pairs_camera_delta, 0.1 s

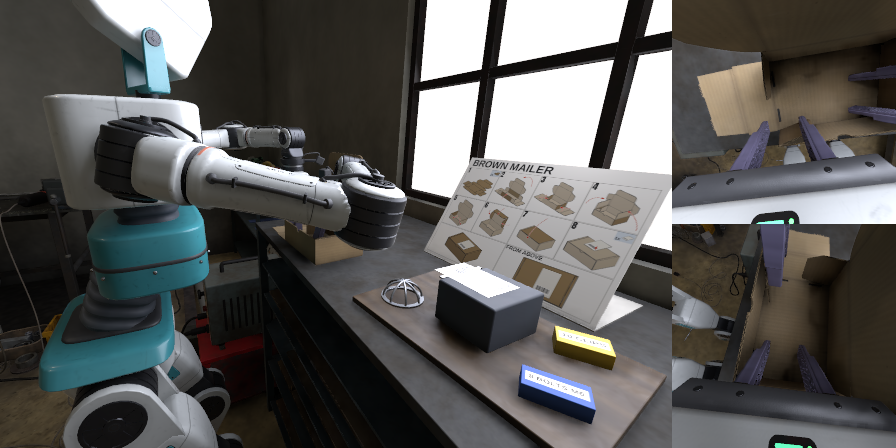R -30 67 860, -25 72 65, 87 -13 47, 51. L -130 1 958, -1 96 28, 49 25 -84, 55. Base. Camera 324, 1 -96 -28

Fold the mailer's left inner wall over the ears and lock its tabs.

R: position x=+1 y=+16 z=+5 rotation rx=-0.8 ry=+0.1 rz=-0.3 grip=-1 | L: position x=+7 y=-43 z=+15 rotation rx=-0.2 ry=-0.1 rz=+0.2 | base forward=+0 left=+0 turn_left=+0.0
